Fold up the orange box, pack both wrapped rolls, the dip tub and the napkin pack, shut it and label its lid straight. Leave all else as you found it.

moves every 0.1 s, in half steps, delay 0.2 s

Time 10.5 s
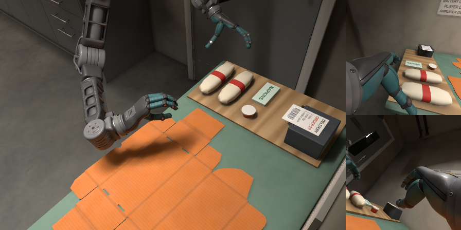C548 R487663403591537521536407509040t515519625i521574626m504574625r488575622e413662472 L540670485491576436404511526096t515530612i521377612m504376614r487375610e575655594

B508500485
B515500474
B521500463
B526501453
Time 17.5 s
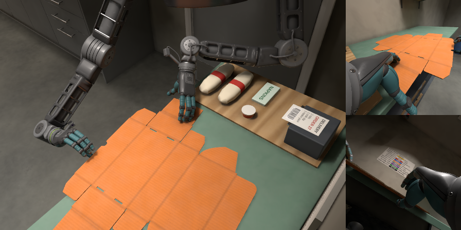C548 R419697391576537446530407479040t515519625i521574626m504574625r488575622e420660481 L486695437455586478471509595096t515530612i521376613m505375613r488371607e592665466

R501500496t500506500i500494500m500495500r500495500 L499496504r499510506
R506500487 L499478504r498511506
R508500480500498500500t500506500i500494500m500494500r500495500 L498468501r498509505
R510502476t500505500i500494500m500494500r500495500 L499470496504502501500m500499499r499501500e498492487
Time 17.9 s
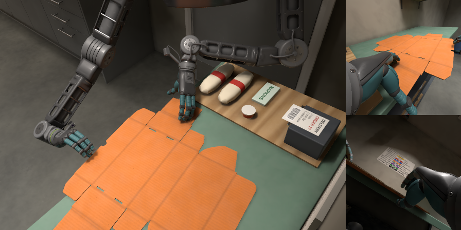C548 R420697390576537446530407479032t515523625i521569626m504570626r488571622e420660480 L486693438455586478471509595096t515530612i521376613m504377614r488379612e592665466

R508500473500498500500t500505500i500494500m500495500r500495500 L502478486504506495500r501495497e501486482
R510500476t500505500i500493500m500494500r500495500 L508484475504510489500r501494496e503482476
R511498478t500505500i500493500m500494500r500495500 L509488463505514483500
R514496481502498501500t500505500i500493500m500494500r500495500 L512488454507520477500r500498499
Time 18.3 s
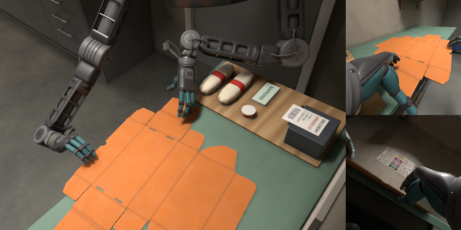C548 R422697385577537447531407479019t515529625i521562626m504564626r488565622e420655471 L487688435457589482475508597096t515530612i521376613m504376614r487378611e592662462

R512496487t500505500i500493500m500494500r500494500 L514488448510522474500
Rt500505500i500493500m500494500r500494500 L513490445510522474500
Rt500500499m500494499r500494500 L513490445508524475500e500462458
Rm500494499r500494500 L512490447508524475500e498458458
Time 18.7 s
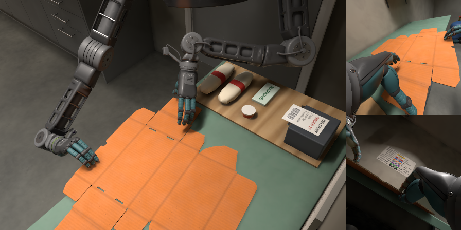C548 R424696382577537448531407479005t515535625i521554626m504556626r488558622e421654469 L490686425473596494492504600096t515530612i521376613m504376614r487376610e593656454

Rt501515495i499490496m500497498r500491500 L511490457506518479500
Rt503529489i498485493m500495497
Rt505537482i498480490m501493495 L501500498
Rt505534483i499479489m501492495r501492496
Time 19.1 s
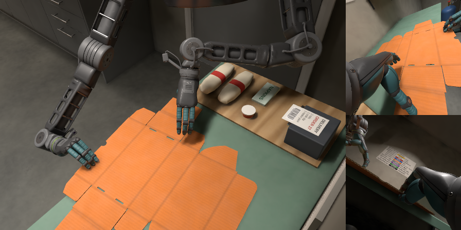C548 R424696382577537448531407479000t515537624i520551626m504552624r487551623e421654469 L493684417486599500505500600096t515530612i521376613m504376614r487376610e593650448

Ri501478489m501491495r502491495
Rt504533483
Ri498479490m500493496 L500500500
R493502510r502493497
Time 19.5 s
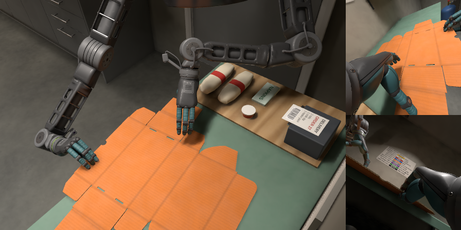C548 R424696382577537448531407480000t516538624i521551625m505551624r487550622e421654469 L493684417486599500505500600096t515530612i521376613m504376614r487376610e593650448

R481504528502502501500
R473504540502504501500
R472506544502504501500
R479506533
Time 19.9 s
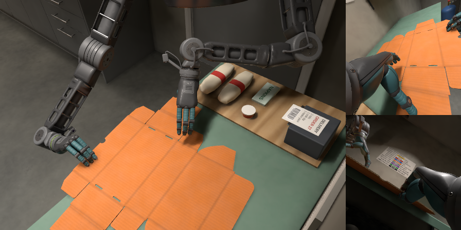C548 R421696387576537447530407479000t516538624i521551626m504552624r488550623e420657475 L493684417486599500505501600096t515530612i521376613m504376614r487376610e593650448

R491504516
R499504504502500501500
hold
Rt503531485i498479490
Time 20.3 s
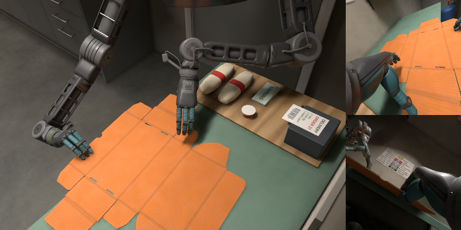C548 R418696391576537446530407479000t516538624i521552626m504552624r488550623e419659479 L493684417486599500505501600096t515530612i521376613m504376614r487376610e593650448

Rt501516494i499490496m500496498r500496498
Rt500499500i499500500m500501500r500501500
Rt500498500i500502500m500503500r500503500
R502502501t500496500i500506501m500504500r500504500
Rt500494499i500506498m500507500r500511500
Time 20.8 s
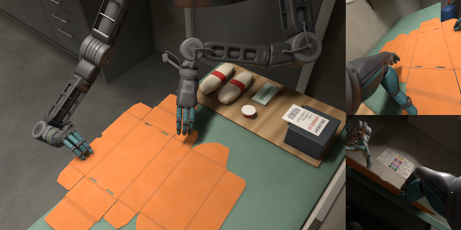C548 R418697391576537446530407479003t516536624i520553626m504553624r488552623e419659479 L493685417486599500505501600096t515530612i521376613m504376614r487376610e593650448

Rt500494500i500511499m500506501r500511500
Rt500498500i500506499m500505501r500507499
Rt500501501i501503500
R506500494
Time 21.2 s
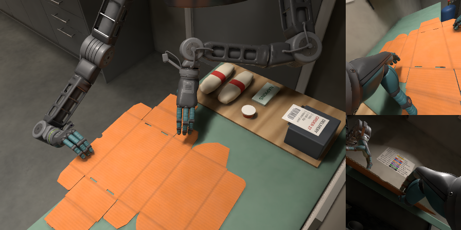C548 R418697391576537446530407478016t515530624i521563625m504560625r488563622e419659479 L493684417486599500505501600096t515530612i521376613m504376614r487376610e593650448

R515500486
R523500480500502500500r500499500
R524500478
R517502484
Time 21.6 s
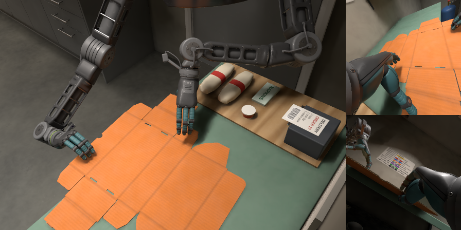C548 R421697388575537446530407478015t515532624i521562625m504561625r488563622e421659479 L493684417486599500505501600096t515530612i521376613m504376614r487376610e593650448

hold
R501500498
hold
hold
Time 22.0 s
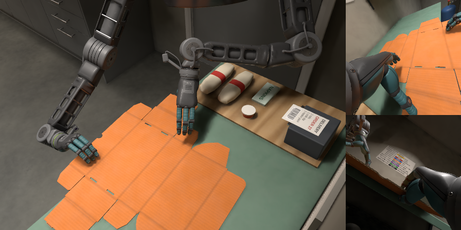C548 R423697386575538446530407478015t515532624i521562625m504561625r488562622e422660478 L493684417486599500505500600096t515530612i521376613m504376614r487376610e593650448

hold
hold
R501500498
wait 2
Rt500501500r500499500
Rt500505500i500496501m500496501r500495500
hold
Rt499500500i500495500m500495500r500495500
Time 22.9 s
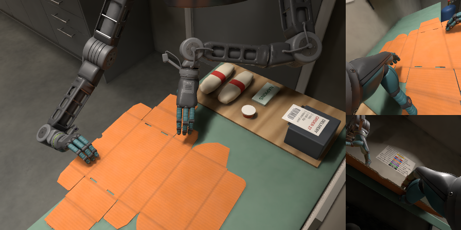C548 R423697386575538446530407478014t515532625i521562625m504561625r488561622e422660477 L493684417486599500505500600096t515530612i521376613m504376614r487376610e593650448

R501500498i500493500m500494500r500495500
Ri500493500m500494500r500495500
Rt500501500m500497500r500495500
Rt502516495i499493496m500498497r500496500
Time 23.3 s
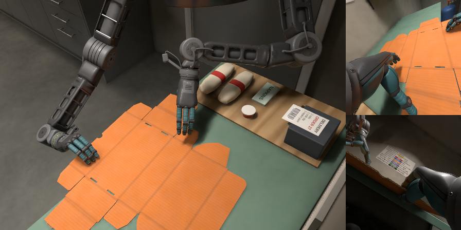C548 R423697386575537446530407478007t515534625i521556626m504555626r488554622e422659477 L493684417486599500505501600096t515530612i521376613m504376614r487376610e593650448

R501498502505498506500t503529489i498487493m500494496 L501502496502506501500t500494504i500513508m500511507r500510508
R500492506511494518500t504535482i498481489m501491494r501494497e483506536 L500502485505520504500t500489507i500514509m500512508r500512508
R499486510516490530500t504531484r501492496 L501502477506532508500i500513508m500512508r500512508
R501486511519488533500t504531484i499480490m501490495 L501502475506534508500t500493504i500505503m500510506
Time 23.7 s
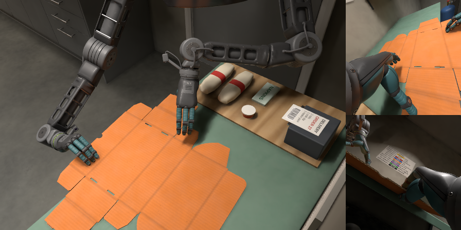C548 R423697386575541447534409476000t515539623i520553625m504553625r487552622e420660480 L493685417486599502509499600096t515527614i521382617m504381617r487380614e595649448

R501486509519488533500r501494497 L503504476506534508500t500496502i500505503m500504503r500504503
R501488511520488531500 L503504476506534508500t500496502m500504502r500505502
R501488511522488532500 L501504475505534510500t500496502i500502501m501500500r500504502
R501488511521488534500 L501504475505534510500t500495501i500507502m500504501
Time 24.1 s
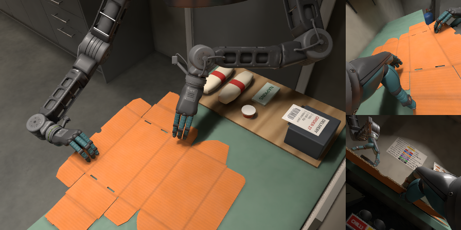C548 R422694388566564459556423470000t516539623i521553625m505553624r487550621e414659488 L493686412482598511534496594096t515518620i521392623m504392624r487390620e602646446

R503488509521488534500 L501502475506534508500t500501500i500501501m500501501
R503490511521488534500 L502502473506534508500t500498502i500499500m499500500
R503494511518488529500 L502502480506528508500t500492502i500501500m500502500e506480487
Rt502531484m500492496r501498500 L502502492503514505500t500497502i500496499m500499500e505488491
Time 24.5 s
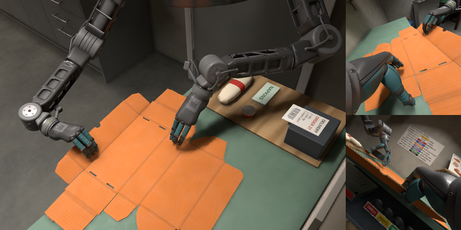C548 R422692390551582474575443465000t516539623i521553625m504552624r488548620e408654491 L493686406480596520558495582096t515515621i521399626m504394625r487393622e605642444

Lm500499500
hold
hold
R503502503 Lt500501500
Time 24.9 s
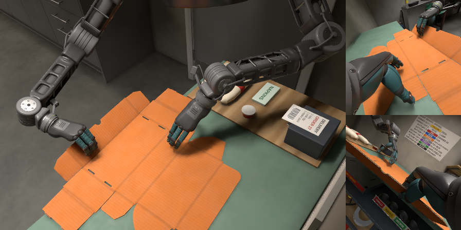C548 R421691391543588480581452465000t517539623i521553625m504551624r488547620e406653490 L493686405480595524565495575096t515511623i521395624m504394625r488393622e606640443

hold
Rt501531484i498479489m501493497
L503502503
hold
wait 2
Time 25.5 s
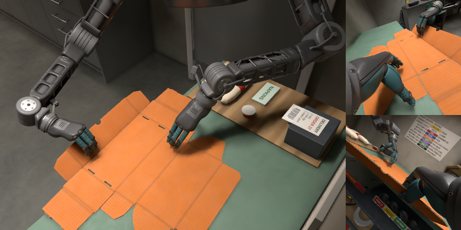C548 R421691391543588480581452465000t517539623i521553625m504551624r488547620e406653490 L493687405480595524565495576096t515513623i521394624m504393625r488393622e606640443

R510504501502506501500 L506508502500498500500
R515504500502516501500t500531484 L511518504
R517504499502520501500 L511528504
R519498500504518501500e498504529 L506528502
R520468496508510509500r500495498e482486518 L502518501
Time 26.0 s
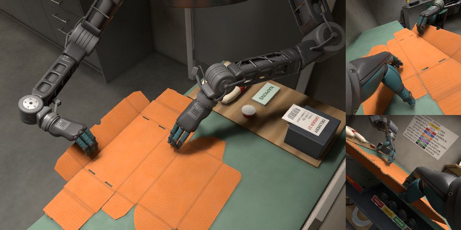C548 R422691391541588477578453459000t515539623i521553625m504551624r488548621e406655495 L494689405479595524565495576096t515513623i521394624m504393625r488393622e607642445

R526436491512502516500i498482491 Lr499499500
R536420484513498519500 L503514505
R547418475515498519500 L503514505505500497500
R561424466514498521500 Lr498497499
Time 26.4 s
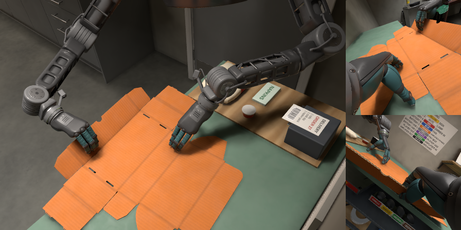C548 R424682389532593479579462451000t515538624i522551624m504551624r487549621e401650495 L494691404478595521564498577096t515513623i521394624m504393625r488395622e607642445

R569434460514498521500t502533483i498484492m501495498r502495498 Lm501500501
R577448455514498521500
R582458450514498521500 Lr498497500
R588472445515500519500i500483492m500494497r501493496 Lr499497500
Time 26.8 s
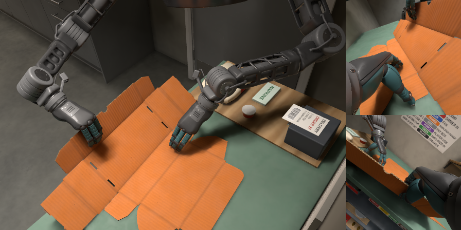C548 R434666381516598489584481449000t514539623i520551624m504551624r487549622e400642481 L494691404478595521564498577096t515512623i521394624m504393625r488394621e607642445

R588484445514500517500
R587500447514500517500
R577514453512500516500t506532484i499482491m500492495r502494497
R549520471507500511500 Lr499499500
